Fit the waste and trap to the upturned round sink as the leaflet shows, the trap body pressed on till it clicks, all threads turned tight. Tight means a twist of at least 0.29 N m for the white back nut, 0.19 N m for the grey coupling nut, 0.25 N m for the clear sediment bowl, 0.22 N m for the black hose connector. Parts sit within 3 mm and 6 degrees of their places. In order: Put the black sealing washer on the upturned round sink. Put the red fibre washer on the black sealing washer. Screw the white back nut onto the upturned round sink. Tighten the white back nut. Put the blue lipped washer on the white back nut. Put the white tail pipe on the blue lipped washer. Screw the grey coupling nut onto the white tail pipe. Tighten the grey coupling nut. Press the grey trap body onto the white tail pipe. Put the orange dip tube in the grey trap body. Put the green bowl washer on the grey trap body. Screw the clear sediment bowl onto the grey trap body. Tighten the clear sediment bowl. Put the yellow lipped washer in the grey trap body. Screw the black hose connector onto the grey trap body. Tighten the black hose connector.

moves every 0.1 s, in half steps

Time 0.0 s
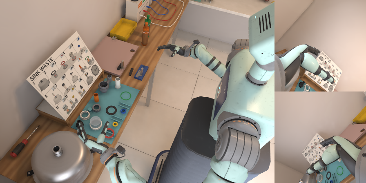C551 R556686470424487436435514574081t513490603i518589604m503590605e661708437 L475675348493491599600500508081t513510603i518411604m503411605e561699269

R502498499 L502496499
R500496500
Re502506506 Le496508499
R502496499e504514511 L500496500e494516500
Re505520515 Le489524500
Re505524519 L500494500e490530502
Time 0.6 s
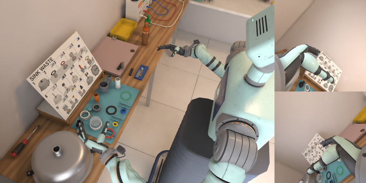C551 R556686470424487436435514574081t513490603i518589604m503590605e661710439 L475675348493491599600500507081t513510603i518411604m503411605e560702269

Re504526522 Le489536504
Re504528524 Le486538503
Re503528525 Le484536504
Re503524525 Le484534504
Re502522523 L502496499e485530501
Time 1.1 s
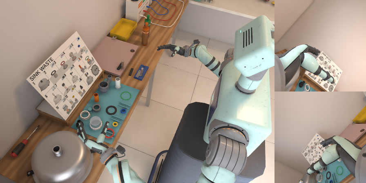C551 R556686470424488436435514574081t513490603i518589604m503590605e663718445 L475675348492491599600500508081t513510603i518411604m503411605e556712269

Re502518516 Le487524500
R502498499e500514513 L502498499e490518502
Re500508506 Le494510500
hold
hold
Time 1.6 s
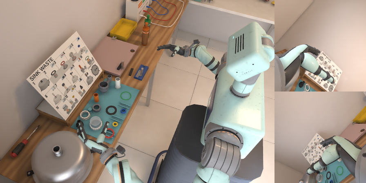C551 R556686470424487436435514574081t513490603i518589604m503590605e663721449 L475675349493491599600500507081t513510603i518411604m503411605e553716269

hold
hold
L503502503496500501500
L515524518476502509500
L540574545434508524500e500490487
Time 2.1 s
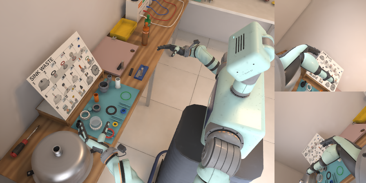C551 R556686470424487436435514574081t513490603i518589604m503590605e663721448 L476678350493499600600503507081t513510603i518411604m503411605e553715269

L565628555388514543500e499482479
L577660532358520560500e497472469
L575656490348526568500e498466465
L560620455361526563500e495466468
L540572447394522549500e493470475
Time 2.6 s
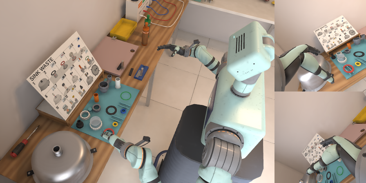C551 R556686470424487436435514574081t513490603i518589604m503590605e663721448 L493719352478590537583537459081t513510603i518411604m503411605e554709262

L521532463437512527500
L507508485476504509500
hold
hold
hold
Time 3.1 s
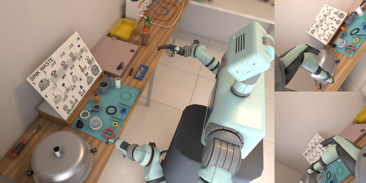C551 R556686470424487436435514574081t513490603i518589604m503590605e663721448 L495723346468594512576533445081t513510603i518411604m503411605e553707260

hold
hold
L502496499
hold
L502496499
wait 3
R499500503501500497500
R493510511509500488500
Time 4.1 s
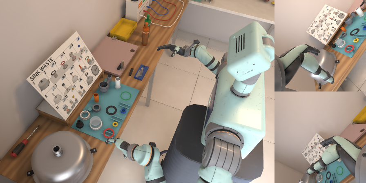C551 R556686470424488436435514574081t513490603i518589604m503590605e663720449 L496723346468594512577533445081t513510603i518411604m503411605e553707260

R488524526521502475500
R482534545533504462500e510450579
R481534564542508453500e509426601
R484526580547514453500e502416599
R488510585547516460500e497414586
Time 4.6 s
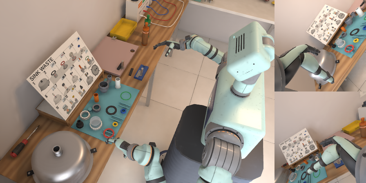C551 R551696485425535444444510582081t513490603i518589604m503590605e664705470 L496723346468594512577533445081t513510603i518411604m503411605e553707260

R492496573540516469500e492426567
R496490548529514479500e493450541
R499490522
hold
R504496499502500499500
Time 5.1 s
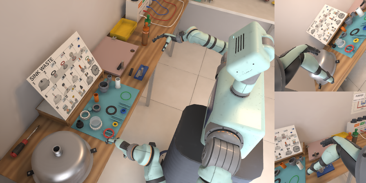C551 R550696497428557460452501588081t513490603i518589604m503590605e663694480 L496723346468594512577533445081t513510603i518411604m503411605e553707260

hold
hold
B504498500
B515494499
B527488498
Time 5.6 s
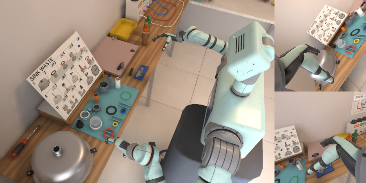C551 R550695498428557461452499588081t513490603i518589604m503590605e661694482 L495723347468594513576534445081t513510603i518411604m503411605e551707262

B538483498
B547480498
R493504509 B552477498
B554476497
B553477497
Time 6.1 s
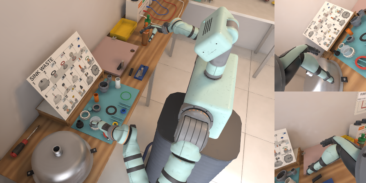C551 R529697520428558461453500588081t513490603i518589604m503590605e642694502 L473723370469594513576533444081t513510603i518411604m503411605e530707283

B548479498
B540482498
B530487498
B518492499
hold
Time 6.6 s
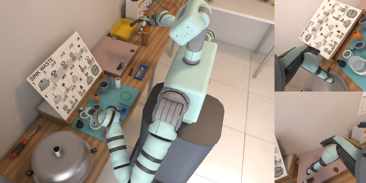C551 R515697536428558461453501588081t513490603i518589604m503590605e628693516 L458723386469594513576532443081t513510603i518411604m503411605e515707298

hold
hold
hold
hold
hold
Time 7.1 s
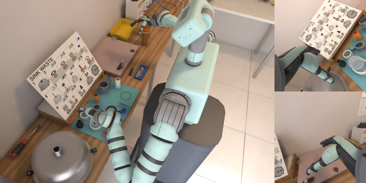C551 R516696535428558462453500588081t513490603i518589604m503590605e628694517 L459723385468594513576533444081t513510603i518411604m503411605e514707299

hold
hold
hold
hold
E505498
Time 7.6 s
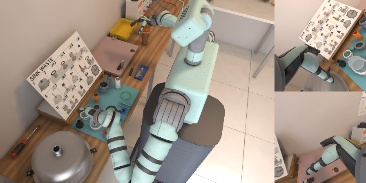C551 R516696535428558462453500588081t513490603i518589604m503590605e628694517 L459723385469594513576533443081t513510603i518411604m503411605e515707299

E526493
E555485
E578478
E583477
E565482
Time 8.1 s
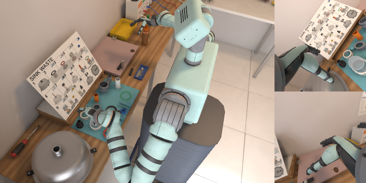C551 R516696535428558462453500588081t513490603i518589604m503590605e628694517 L459723386469594513576533443081t513510603i518411604m503411605e515707299

hold
hold
hold
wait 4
Lm500501500
Li499500500m500513500
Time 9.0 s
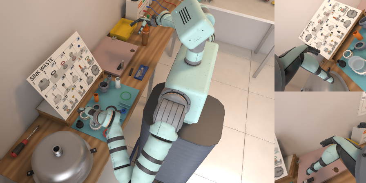C551 R516696535428558462453500588081t513490603i518589604m503590605e628694517 L459723386469594513576533443081t513510603i518411604m503411605e515707299

Li497500500m500540488
Li496500500m501547471
Li496500500m502537460
Lm502517468
hold
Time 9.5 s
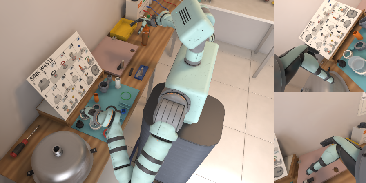C551 R516696535428558462453500588081t513490603i518589604m503590605e628694517 L459723386469594513576533443061t513510603i513412604m505462568e515707299

hold
Lm500501498
L503508512500500498500t500495501i500506501m500500499
L510526537498500496500t500491500i500511495
L521540557498502496500t500488495i500512492
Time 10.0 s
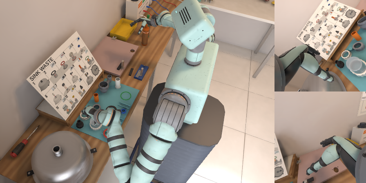C551 R516696535428558462453500588081t513490603i518589604m503590605e628694517 L459726389470595512576531443053t513506604i513419606m505463563e514711303

L533546566502502498500t500487489i500509489
L543550566506502500500t500488487i500508489
L553550561506502498500t500489490i500510493
L559550557506502496500t501489495i501510496e538538542
L559552553506502494500t501490498i501509499e536530538
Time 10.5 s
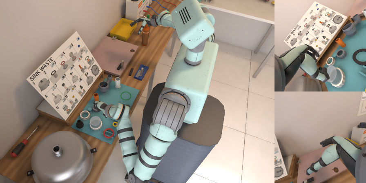C551 R516696536428558462453500588081t513490603i518589604m503590605e628694517 L471741407472595516576532443025t513487591i513436592m505463562e521724317

L557550551501502488500t501495500i501505500e530528544
L552546549493502480500t500498500i500504500
L542542542485502473500i500502500
L532538536479502473500
L525534529481502477500t500497500
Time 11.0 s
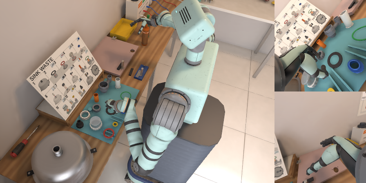C551 R516696536428558462453500588081t513490603i518589604m503590605e628694517 L485755420491599507579512440017t514482591i514442592m505463562e527731333

L519534521485502483500t500496498i501505498m500500499
L513526511491500490500t500498500i500501500m499500500
L506510504t500497499i500504499m500500499
L502500500500500498500t500500501i499498501m500500501
hold
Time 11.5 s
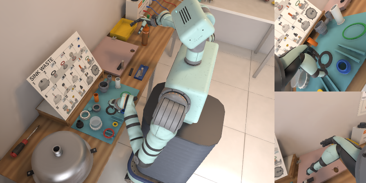C551 R516696536428558462453500588081t513490603i518589604m503590605e628694517 L488760424500600500580500440011t514478590i515445591m505463562e527733340

hold
L500522496i500499500
L500544494
L500542494
L500528496e491498490
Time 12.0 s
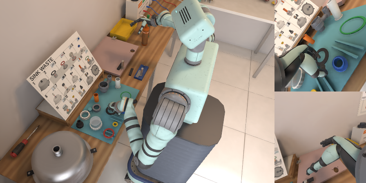C551 R516696536428558462453500588081t513490603i518589604m503590605e628694517 L488768423500600500580500440013t514479591i514442591m505463563e527733338

L500512496e490498493
L500502498
hold
hold
Lt501497500i500502501
Lt501495500i501504501
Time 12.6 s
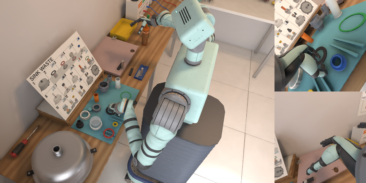C551 R516696536428558462453500588081t513490603i518589604m503590605e628694517 L488770423500600500580500440012t514478591i514443591m505463563e526732337

hold
Li500505500
Lt500498500i500505500
Li500505500
Lt500498500i501505500
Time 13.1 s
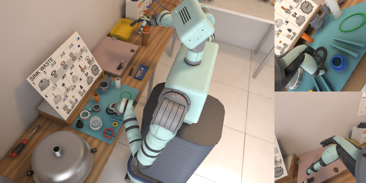C551 R516696536428558462453500588081t513490603i518589604m503590605e628694517 L487770423500600500580500440005t515474591i515448591m505463563e526732337

Lt500498500i501505500
Lt500498500i501505500
Lt500498500i500503501
Lt500500499i500501499m500500499
Lt500498498i500503498m500500497
hold
